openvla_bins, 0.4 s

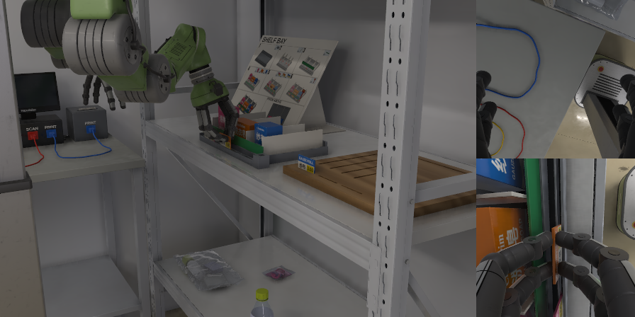R -35 -57 1394, 34 92 20, -85 40 -35, 0, tips 18 -8 146, 18 7 146, -18 8 146, -18 -6 146. L -411 -171 1675, 1 96 27, 72 17 -67, 126, tips 18 74 147, 18 -74 147, -18 -74 147, -18 74 147. Base. Camera 359, -1 -96 -27

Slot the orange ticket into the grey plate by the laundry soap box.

128 127 127 128 128 128 0 128 120 131 128 137 131 128 139 132 128 119 132 128 128 128 128 128 128 255 128 128 128 128 128 128 128 128 128 128 128 128 128 128 128
